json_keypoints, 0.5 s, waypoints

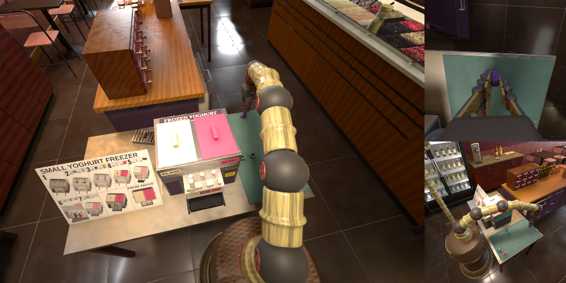R 814 -205 76, 0 0 -100, 10 -100 0, 16. Base. Camera 52 174 888, 57 -12 -82, -21 -98 0
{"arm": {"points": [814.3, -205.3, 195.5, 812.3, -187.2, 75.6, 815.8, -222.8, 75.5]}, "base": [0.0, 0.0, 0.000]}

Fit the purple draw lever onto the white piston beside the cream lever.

{"arm": {"points": [676.1, -148.7, 327.7, 677.9, -139.0, 207.7, 673.8, -158.6, 207.7]}, "base": [0.0, -0.2, 0.000]}
